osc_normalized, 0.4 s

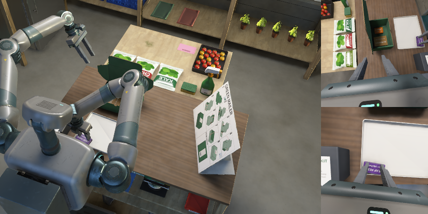R 395 100 32, 17 -2 -98, -13 -99 0, 43. L 760 225 246, 0 -44 -90, -100 -2 1, 55. Base. Camera -430 -503 1529, 61 15 -78, 32 -95 7

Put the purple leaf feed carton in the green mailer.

[-0.020, -0.002, 0.068, 0.001, 0.004, 0.002, -0.13, 0.000, 0.000, 0.000, 0.000, 0.000, 0.000, 0.14, 0.000, 0.000, 0.000]
